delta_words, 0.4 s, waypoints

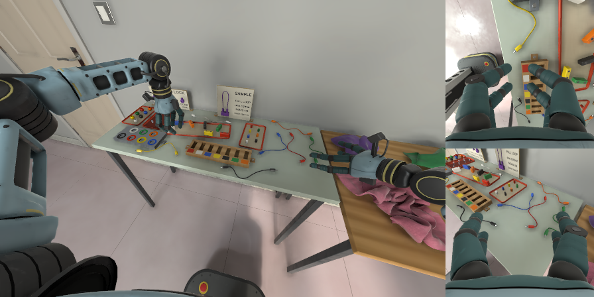R 351 362 332, -37 47 80, 91 0 41, 112, tips 19 -66 131, 19 66 131, -19 66 131, -19 -66 131. L -197 358 474, 0 100 0, 37 0 93, 25, tips 19 21 131, 19 -20 131, -19 -20 131, -19 20 131. Base. Camera 516, 0 71 70, 100 0 0

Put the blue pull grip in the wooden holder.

R right 0t500500500i500500500m500500500r500500500 L left 10 down 20 away 36 ccw 22 open 1t500500500i500500500m500500500r500500500 B501500500
